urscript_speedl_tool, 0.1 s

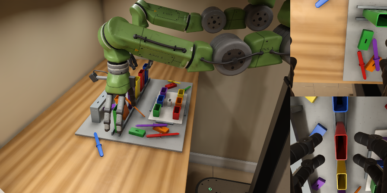R -21 416 1037, 0 100 0, 97 0 -25, 44, tips 18 -30 147, 18 30 146, -18 30 146, -18 -30 146. L -77 408 612, 0 100 0, 24 0 97, 126, tips 18 74 147, 18 -74 147, -18 -74 147, -18 74 147. Base. Camera 549, 0 49 87, 100 0 0

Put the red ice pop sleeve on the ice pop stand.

speedl(in_tool([-0.020, 0.012, 0.011, 0.00, 0.00, 0.00]), a=5) # right
rq_move(168) # right
set_thumb([0.000, 0.023, 0.000]) # right
set_index([0.000, -0.017, 0.000]) # right
set_middle([0.000, -0.017, 0.000]) # right
set_ring([0.000, 0.017, 0.000]) # right
speedl(in_tool([0.000, 0.000, 0.000, 0.00, 0.00, 0.00]), a=5) # left
rq_move(0) # left
set_thumb([0.000, 0.000, 0.000]) # left
set_index([0.000, 0.000, 0.000]) # left
set_middle([0.000, 0.000, 0.000]) # left
set_ring([0.000, 0.000, 0.000]) # left
set_base([0.000, 0.000, 0.00])
